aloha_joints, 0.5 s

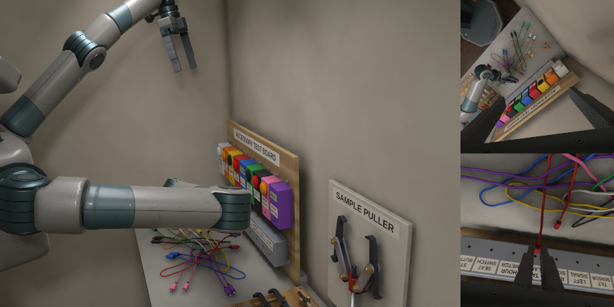R joints 80 31 -100 118 -149 96 -71, 668 -167 952, 69 -24 -69, 33 94 0, 13. L joints 137 -16 135 28 57 111 126, 698 88 1485, 13 -19 -97, 82 57 0, 128. Torso joints 754. Base. Camera -49 -1100 1572, 59 76 -28, 78 -62 -6
[2.399, -0.287, 2.358, 0.482, 1.001, 1.930, 2.198, 1.00, 1.391, 0.543, -1.744, 2.054, -2.608, 1.684, -1.239, 0.10, 0.754, 0.000, 0.000, 0.000]

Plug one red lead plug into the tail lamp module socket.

[2.399, -0.287, 2.358, 0.484, 1.001, 1.930, 2.197, 1.00, 1.391, 0.545, -1.744, 2.022, -2.612, 1.664, -1.247, 0.00, 0.754, 0.000, 0.000, 0.000]
